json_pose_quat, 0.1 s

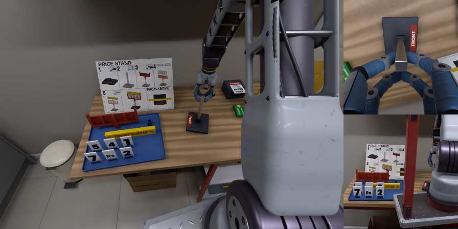R 742 -151 984, 1 1 -100, 46 89 1, 9, tips 18 -12 146, 18 13 146, -18 5 145, -18 -5 145. Base. Head -17 47. Camera 213 167 1505, 65 -19 -73, -29 -96 0
{"arm": {"position": [0.742, -0.151, 0.984], "rotation": [0.001, 0.235, 0.972, 0.007], "gripper": 0.009, "thumb": [0.018, -0.012, 0.146], "index": [0.018, 0.013, 0.146], "middle": [-0.018, 0.005, 0.145], "ring": [-0.018, -0.005, 0.145]}, "base": [0.000, 0.000, 0.000], "head": [-0.289, 0.825]}

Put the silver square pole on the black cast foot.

{"arm": {"position": [0.742, -0.151, 0.979], "gripper": 0.000, "thumb": [0.018, 0.015, 0.130], "index": [0.018, -0.024, 0.121], "middle": [-0.018, -0.030, 0.120], "ring": [-0.018, 0.030, 0.120]}}
